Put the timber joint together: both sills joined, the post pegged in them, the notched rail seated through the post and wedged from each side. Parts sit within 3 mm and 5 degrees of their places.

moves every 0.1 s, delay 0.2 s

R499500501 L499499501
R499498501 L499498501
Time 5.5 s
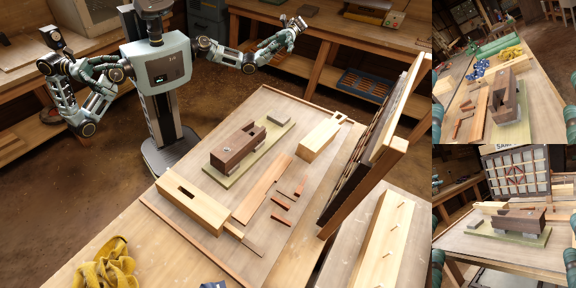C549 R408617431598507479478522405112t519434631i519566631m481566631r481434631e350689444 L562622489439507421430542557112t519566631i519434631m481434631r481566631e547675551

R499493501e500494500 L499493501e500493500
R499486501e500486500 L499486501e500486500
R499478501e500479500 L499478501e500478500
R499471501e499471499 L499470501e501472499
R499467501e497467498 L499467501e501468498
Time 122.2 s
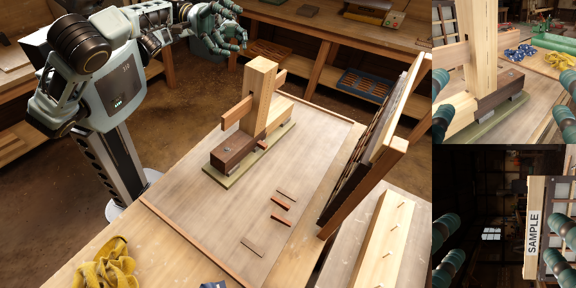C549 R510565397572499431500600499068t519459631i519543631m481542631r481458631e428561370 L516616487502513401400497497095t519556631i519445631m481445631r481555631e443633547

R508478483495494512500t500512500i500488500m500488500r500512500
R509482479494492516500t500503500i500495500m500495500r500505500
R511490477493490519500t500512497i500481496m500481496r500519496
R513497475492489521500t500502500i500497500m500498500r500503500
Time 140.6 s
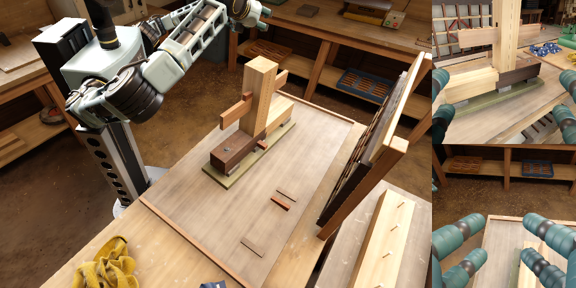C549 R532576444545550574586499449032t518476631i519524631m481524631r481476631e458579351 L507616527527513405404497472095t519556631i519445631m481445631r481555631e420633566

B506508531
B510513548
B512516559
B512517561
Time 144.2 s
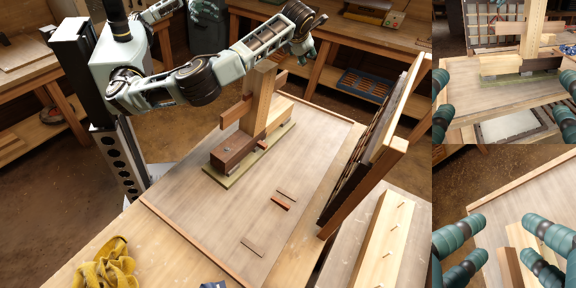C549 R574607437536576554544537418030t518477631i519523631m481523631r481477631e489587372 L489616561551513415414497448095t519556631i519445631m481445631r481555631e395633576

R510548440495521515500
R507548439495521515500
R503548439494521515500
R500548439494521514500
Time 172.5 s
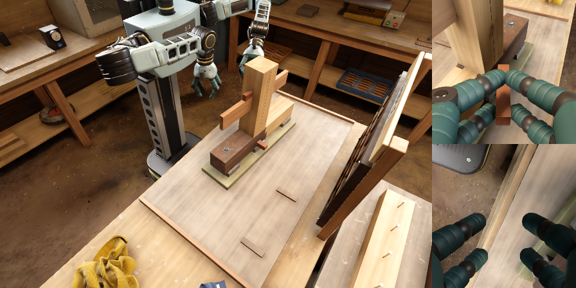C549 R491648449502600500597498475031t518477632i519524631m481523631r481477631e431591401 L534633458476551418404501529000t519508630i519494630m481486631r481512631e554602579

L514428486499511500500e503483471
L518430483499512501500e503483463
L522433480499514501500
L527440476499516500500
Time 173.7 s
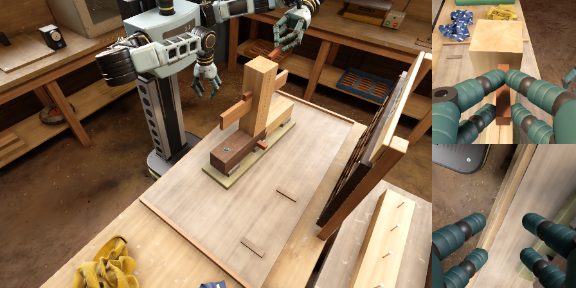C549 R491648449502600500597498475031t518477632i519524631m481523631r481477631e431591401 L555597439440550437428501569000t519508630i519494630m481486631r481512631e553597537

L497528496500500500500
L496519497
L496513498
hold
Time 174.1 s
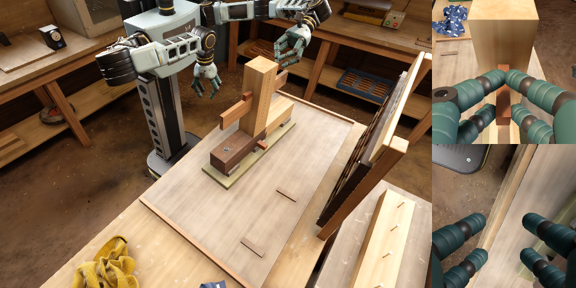C549 R491648449502600500597498475031t518477632i519524631m481523631r481477631e431591401 L555608437439550438429501571000t519508630i519494630m481486631r481512631e554602536

L498503500
hold
hold
hold
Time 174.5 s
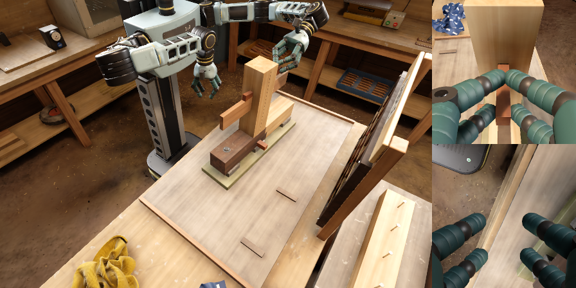C549 R491648449502600500597498475031t518477632i519524631m481523631r481477631e431591401 L555611436439550438429501571000t519508630i519494630m481486631r481512631e554603536

hold
hold
L499499502i500504498
hold
hold
Li500503499
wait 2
L498502501
L498504501
L497508500e501500498
L497511499
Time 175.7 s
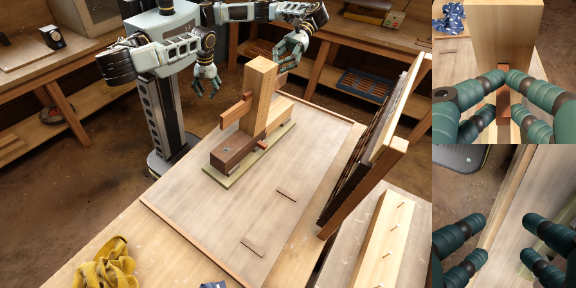C549 R491648449502600500597498475031t518477632i519524631m481523631r481477631e431591401 L555611436439550438429501570000t519508630i519494631m481486631r481512631e554603537

L496511498500501500500
L495511497
L494507496
L493504495
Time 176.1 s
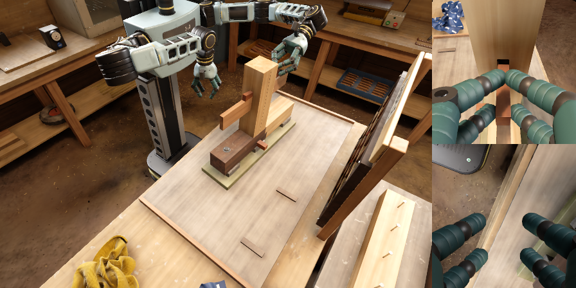C549 R491648449502600500597498475031t518477632i519524631m481523631r481477631e431591401 L554614436439550439429501571000t519508630i519494631m481486631r481512631e554604537

L493501495
L493500495
L494500496
L495500496
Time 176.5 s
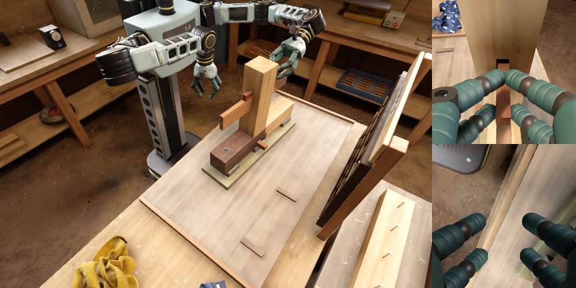C549 R491648449502600500597498475031t518477632i519524631m481523631r481477631e431591401 L552616434438550439430501571000t519508630i519494631m481486631r481512631e554604536

L496500498
hold
hold
hold
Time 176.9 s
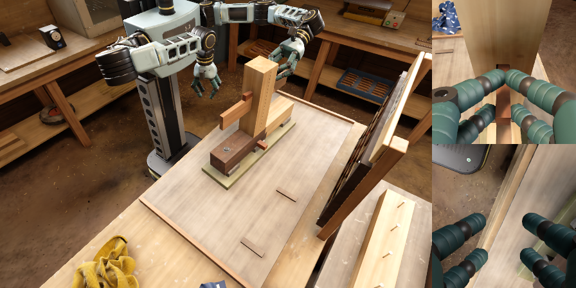C549 R491648449502600500597498475031t518477632i519524631m481523631r481477631e431591401 L551616433439550439430501571000t519508630i519494631m481486631r481512631e554604535

hold
L498500500
L496500498
L494500496
L491500493
L490500492
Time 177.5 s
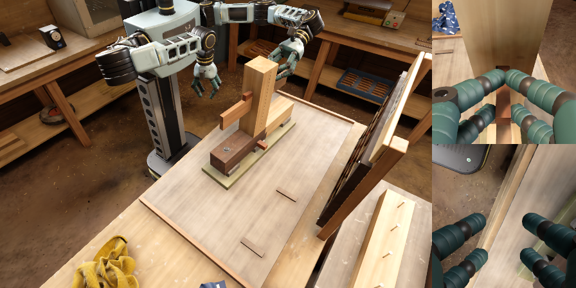C549 R491648449502600500597498475031t518477632i519524631m481523631r481477631e431591401 L550616432439550439430501571000t519508630i519494631m481486631r481512631e554604535

L489500491
L490500492
L491500493
L493500495
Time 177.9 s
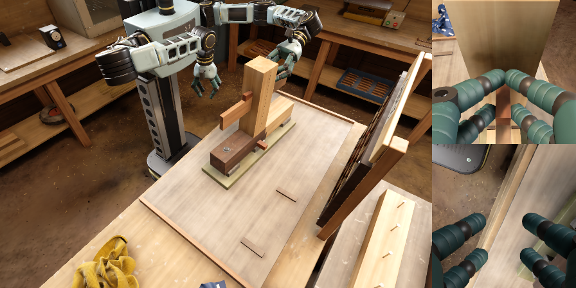C549 R491648449502600500597498475031t518477632i519524631m481523631r481477631e431591401 L548616429439550439430501571000t519508630i519494631m481486631r481512631e553604533

L495500497
hold
hold
hold
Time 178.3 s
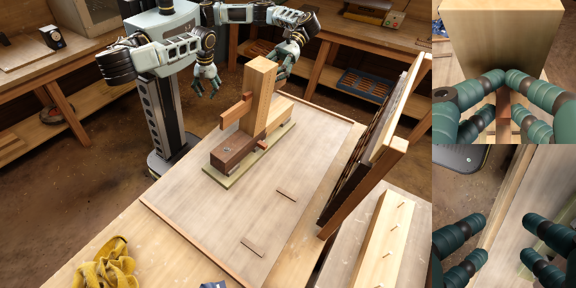C549 R491648449502600500597498475031t518477632i519524631m481523631r481477631e431591401 L546616428439550439430501571000t519508630i519494630m481486631r481512631e553604532

Lt500502500i500499499m500503498r500497498
L498500500t500508501i500491501m500497500r500504500
Lt500512501i500485501m500493500r500508500
Lt500512501i500485501m500493500r500508500
Lt500511501i500486501
Lt500508500i500489500
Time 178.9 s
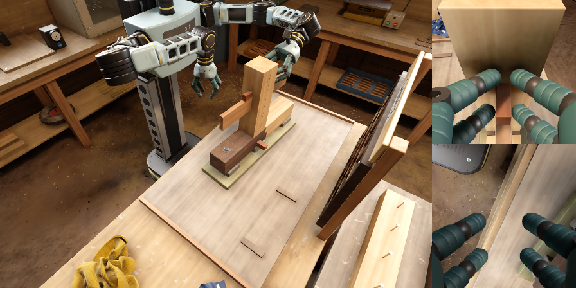C549 R491648449502600500597498475031t518477632i519524631m481523631r481477631e431591401 L546616428439550439430501571016t519517631i519485631m481481631r481518631e553604532

Li500491500m500499500
hold
Lt500501500i500498500m500502500r500498500
Lt500493498i500512497m500511496r500488496
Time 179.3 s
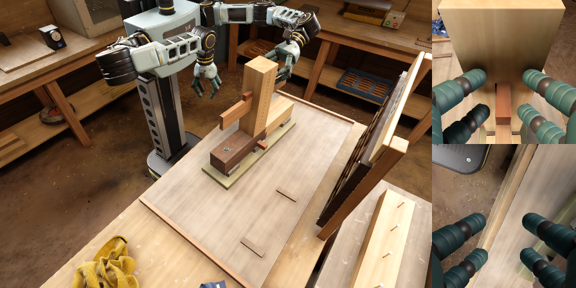C549 R491648449502600500597498475031t518477632i519524631m481523631r481477631e431591401 L546616428438550439430501571033t519524631i519475631m481479631r481521631e553604532

Lt500485495i500524492m500522491r500478491
Lt500479492i500532486m500528486r500471485
Lt500503502i500495503m500492503r500509503
Li500485506m500489503r500511503
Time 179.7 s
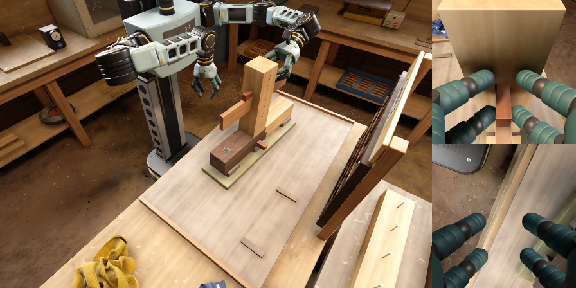C549 R491648449502600500597498475031t518477632i519524631m481523631r481477631e431591401 L546616428438550439430501571001t519511627i519494625m481487628r481512628e553604532

Lm500488504r500513503
Lt500506502m500493502r500507502
L499498501t500507501i500492501m500496500r500504500
L500496502t500507501i500493501
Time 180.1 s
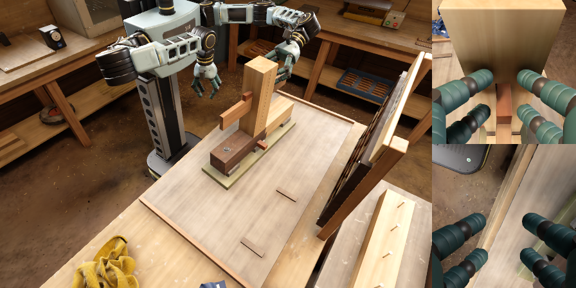C549 R491648449502600500597498475031t518477632i519524631m481523631r481477631e431591401 L546616428438550439430501571023t518520631i519481630m481477632r481523631e553604532

L503492505t500507501i500493501
L507487510
L508483516t500500499i500499500
L506481522t500497499i500501500
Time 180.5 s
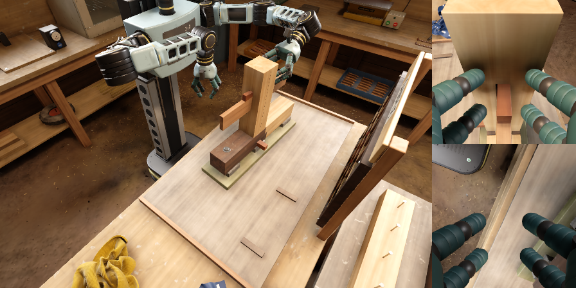C549 R491648449502600500597498475031t518477632i519524631m481523631r481477631e431591401 L547614429439550439430501571037t518527632i519474631m481476631r481524631e553603532

L496483529i500502500
L485487537
L472492543t500512500i500488500m500487500r500513500e511497550
L463495548t500513500i500487500r500514500e509498555
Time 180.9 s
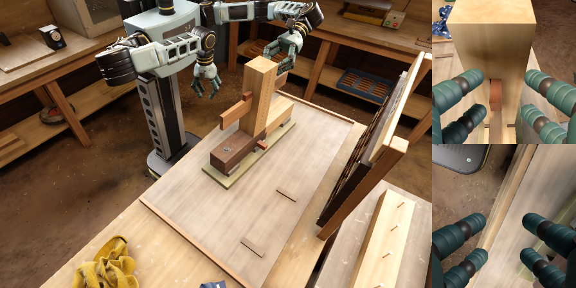C549 R491648449502600500597498475031t518477632i519524631m481523631r481477631e431591401 L547609436439550439429501571033t518525631i519475631m481475631r481524631e555602540

L457498551m500488500r500512500e505499559
L454500553t500505500
L452500553
L452500553
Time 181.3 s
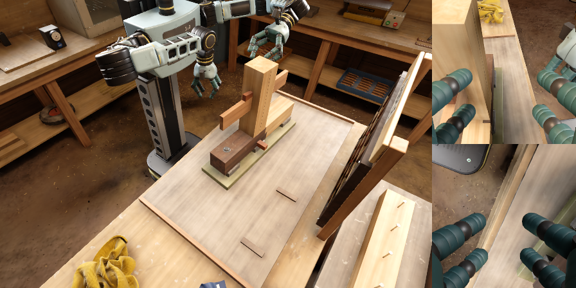C549 R491648449502600500597498475031t518477632i519524631m481523631r481477631e431591401 L536608451439550438429501570058t518537631i519463631m481463631r481537631e557601558

L453500551
L456500548
L462500541e490500536
L470500531
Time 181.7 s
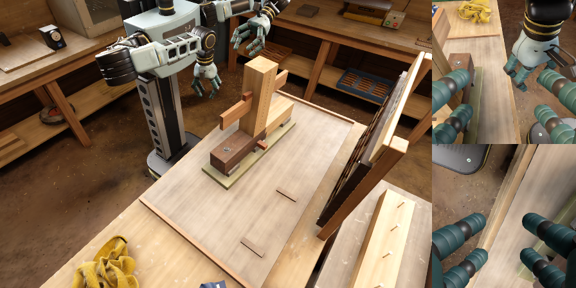C549 R491648449502600500597498475031t518477632i519524631m481523631r481477631e431591401 L522608467439550438429501570059t518538631i519463631m481462631r481538631e556603574

L480501521
hold
R499500500 L494500505
hold
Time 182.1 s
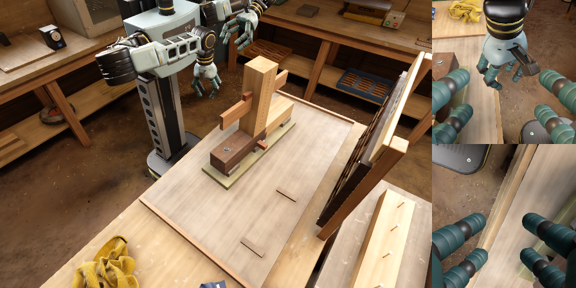C549 R491648449502600500597498475031t518477632i519524631m481523631r481477631e431591401 L515608475439550438429501571059t518538631i519463631m481462631r481538631e553603582

hold
hold
hold
hold
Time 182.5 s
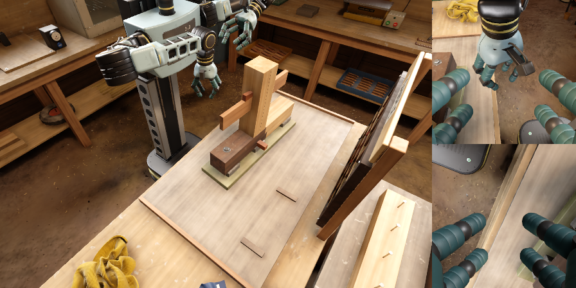C549 R491648449502600500597498475031t518477632i519524631m481523631r481477631e431591401 L514608475439550439430501571059t518538631i519463631m481462631r481538631e553603582

hold
hold
hold
hold
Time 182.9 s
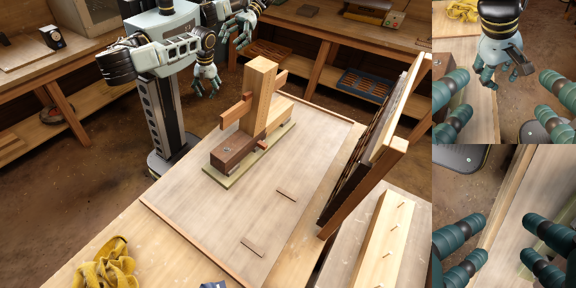C549 R491648449502600500597498475031t518477632i519524631m481523631r481477631e431591401 L514608475439550439430501571059t518538631i519463631m481462631r481538631e553603582

done
